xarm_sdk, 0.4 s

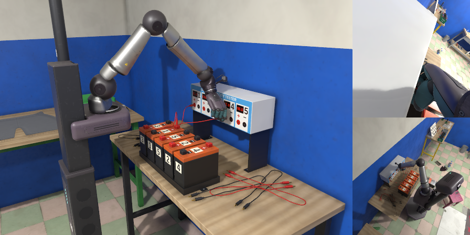R 548 -199 1046, 7 18 -98, -3 -98 -18, 0, tips 17 36 106, 19 56 109, 7 45 63, -10 43 56, -22 42 51. Base. Camera -305 -1214 1502, 49 81 -32, 85 -52 -2
arm.set_servo_cartesian([547.8, -198.6, 1046.4, -169.7, -3.8, -2.5])
arm.set_gripper_position(0)
arm.move_thumb(16.7, 36.3, 106.5)
arm.move_index(18.6, 55.8, 109.4)
arm.move_middle(6.7, 44.9, 62.9)
arm.move_ring(-10.1, 43.4, 55.7)
arm.move_little(-21.8, 41.7, 51.1)
base.move(0.0, 0.0, 0.0)

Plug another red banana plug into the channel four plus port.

arm.set_servo_cartesian([548.9, -197.9, 1049.1, -169.7, -3.8, -2.6])
arm.move_thumb(21.4, 61.5, 88.3)
arm.move_index(24.5, 30.6, 89.0)
arm.move_middle(6.7, 45.0, 63.0)
arm.move_ring(-10.3, 43.7, 55.5)
arm.move_little(-21.1, 40.8, 51.8)
base.move(-0.1, 0.0, 0.0)
